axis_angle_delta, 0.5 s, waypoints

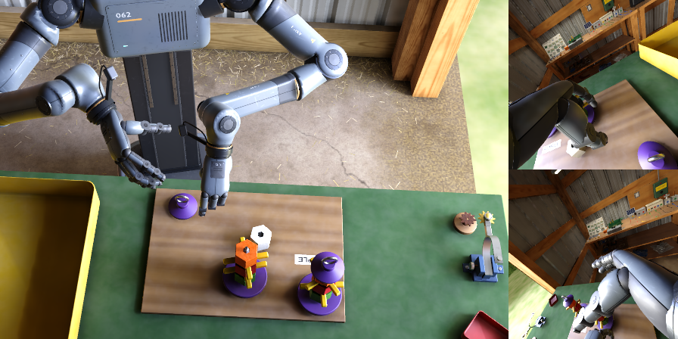R 551 -18 493, 20 87 -45, 96 -26 -7, 96, tips 17 -13 122, 29 106 123, 6 107 125, -18 107 121. L 514 72 192, 2 -15 -99, -99 11 -3, 36, tips 17 -10 124, 27 -81 125, 6 -44 75, -13 -41 66. Camera 1337 1 1750, -49 11 -86, 17 99 3

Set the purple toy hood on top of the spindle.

right position: 0.0 0.0 0.0
left position: -8.7 -6.0 -8.2; rotation: 0.37 -0.03 -0.93 21.5; gripper: 3.4; thumb: 0.0 -0.2 0.0; index: 0.0 0.2 0.0; middle: 0.0 0.1 0.0; ring: 0.0 0.0 -0.1
